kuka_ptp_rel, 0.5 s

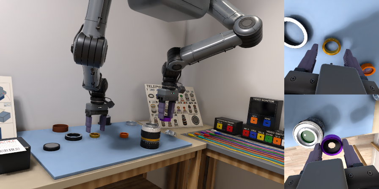R joints -59 -5 -31 121 54 -54 -34, 47 -116 151, 1 0 -100, -2 -100 0, 51. L joints -8 12 -34 88 -21 -73 54, 285 98 51, 0 0 -100, -1 -100 0, 64. Torso joints 761. Base. Camera -604 655 334, 73 -68 -10, -68 -73 9

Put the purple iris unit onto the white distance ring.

R: PTP_REL {A1 8.94, A2 -2.32, A3 -8.29, A4 -8.77, A5 10.16, A6 1.00, A7 -0.46}
R: GRIP(37.8)
L: PTP_REL {A1 -0.01, A2 0.04, A3 -0.03, A4 -0.06, A5 0.03, A6 0.07, A7 0.00}
